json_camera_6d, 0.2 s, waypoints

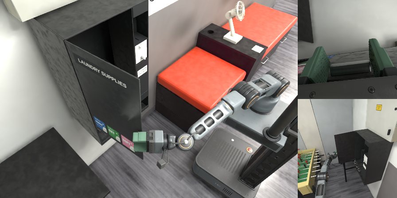R -49 171 822, -100 0 0, 0 -64 -77, 66. Camera 1898, 0 -64 -77
{"arm": {"position": [-0.049, 0.171, 0.822], "rotation": [0.000, 0.768, -0.640, -0.001, -0.640, -0.768], "gripper": 0.066}}

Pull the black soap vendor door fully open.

{"arm": {"position": [-0.061, 0.187, 0.811], "rotation": [0.055, 0.771, -0.635, -0.007, -0.636, -0.772], "gripper": 0.061}}
